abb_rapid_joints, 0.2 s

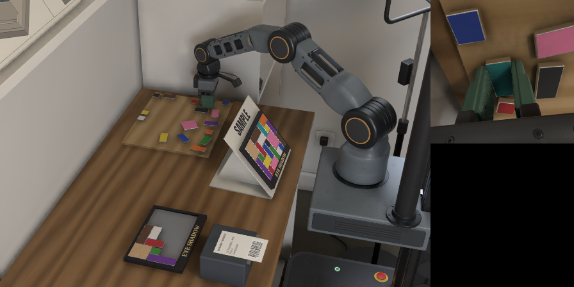R joints 28 56 63 0 61 -33, 582 -280 23, 1 0 -100, -8 100 0, 22. Torso joints 415. Base. Camera 110 1479 1111, 20 -80 -57, -97 -25 1
MoveAbsJ [28.2,56.2,62.9,0.2,60.5,-32.9], vmax, fine, tool0;
g_MoveTo 22.4;
Set_torso [414.6];
Set_base [0.0,0.0,0.0];

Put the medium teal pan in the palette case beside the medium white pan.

MoveAbsJ [28.2,55.7,63.1,0.2,60.8,-32.9], vmax, fine, tool0;
g_MoveTo 0.2;
